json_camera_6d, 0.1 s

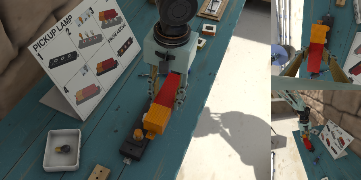R 94 27 895, 2 66 75, -91 -30 29, 56. Camera 801, 0 -67 -75
{"arm": {"position": [0.094, 0.027, 0.895], "rotation": [-0.420, 0.684, -0.596, -0.907, -0.301, 0.295], "gripper": 0.056}}

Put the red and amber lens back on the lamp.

{"arm": {"position": [0.053, 0.039, 0.891], "rotation": [-0.420, 0.676, -0.605, -0.907, -0.313, 0.280], "gripper": 0.044}}
